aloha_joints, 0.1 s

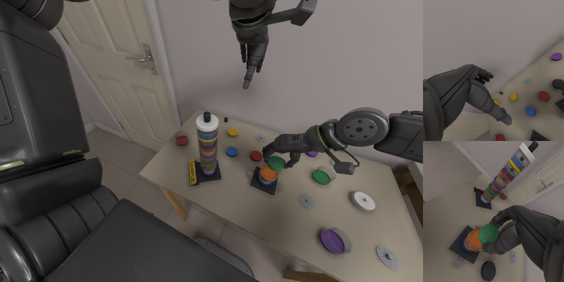R joints 114 41 -114 116 121 -42 -31, 418 -38 126, 0 -1 -100, 0 100 -1, 40, tips 13 13 105, 20 65 106, 5 66 105, -8 35 48, -18 35 43. L joints 147 34 -116 108 102 -71 68, 484 102 332, 0 0 -100, -100 -1 0, 81, tips 13 10 103, 18 -89 104, 3 -90 105, -11 -90 102, -24 -88 86. Torso joints 621. Base. Camera 124 35 488, 59 29 -75, 44 -90 0
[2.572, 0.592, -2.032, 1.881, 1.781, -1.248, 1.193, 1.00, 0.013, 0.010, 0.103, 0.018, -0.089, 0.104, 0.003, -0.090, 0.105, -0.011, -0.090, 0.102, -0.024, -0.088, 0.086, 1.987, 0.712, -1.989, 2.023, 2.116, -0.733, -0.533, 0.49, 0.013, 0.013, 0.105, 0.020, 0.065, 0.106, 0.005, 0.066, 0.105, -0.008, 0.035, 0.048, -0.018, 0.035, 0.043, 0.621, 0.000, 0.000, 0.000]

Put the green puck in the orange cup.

[2.572, 0.593, -2.032, 1.882, 1.781, -1.247, 1.193, 1.00, 0.013, 0.010, 0.103, 0.018, -0.089, 0.104, 0.003, -0.090, 0.105, -0.011, -0.090, 0.102, -0.024, -0.088, 0.086, 1.971, 0.703, -1.995, 2.023, 2.099, -0.711, -0.529, 0.31, 0.014, 0.031, 0.101, 0.019, 0.056, 0.104, 0.005, 0.056, 0.103, -0.008, 0.034, 0.048, -0.018, 0.034, 0.044, 0.621, 0.000, 0.000, 0.000]
